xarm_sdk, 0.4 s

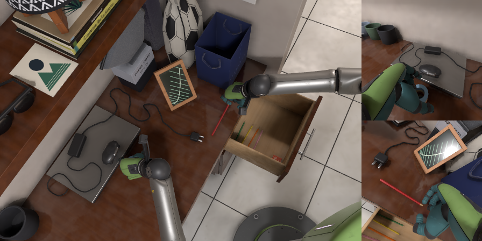R 612 -50 295, -12 -7 -99, 86 49 -14, 14, tips 18 26 106, 17 67 107, 6 44 74, -9 40 66, -21 39 59. L 620 389 349, 54 -20 -82, -26 -96 6, 48, tips 15 -5 126, 15 -91 127, 6 -44 74, -10 -40 66, -21 -39 60. Camera 189 307 1447, 38 -11 -92, -49 -87 -10
right.set_servo_cartesian([611.9, -49.5, 294.5, -171.8, 0.1, 119.5])
right.set_gripper_position(124)
right.move_thumb(17.6, 26.3, 106.4)
right.move_index(17.4, 67.2, 107.5)
right.move_middle(6.4, 43.5, 73.7)
right.move_ring(-9.5, 39.7, 65.6)
right.move_little(-21.1, 39.3, 59.3)
left.set_servo_cartesian([620.1, 388.7, 348.5, 175.5, -34.6, -12.7])
left.set_gripper_position(421)
left.move_thumb(14.7, -5.2, 126.2)
left.move_index(14.6, -91.5, 127.0)
left.move_middle(6.2, -43.9, 74.4)
left.move_ring(-9.7, -39.9, 65.8)
left.move_little(-21.0, -39.0, 59.6)

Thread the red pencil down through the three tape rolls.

right.set_gripper_position(128)
right.move_thumb(17.6, 26.2, 106.3)
right.move_index(17.4, 67.2, 107.4)
right.move_middle(6.4, 43.6, 73.8)
right.move_little(-20.9, 39.3, 59.4)
left.set_servo_cartesian([620.0, 388.9, 348.5, 175.6, -34.6, -12.7])
left.set_gripper_position(627)
left.move_thumb(15.6, 12.0, 123.3)
left.move_index(15.4, -106.1, 124.3)
left.move_middle(6.2, -43.9, 74.5)
left.move_ring(-9.7, -39.8, 65.8)
left.move_little(-21.1, -39.0, 59.3)
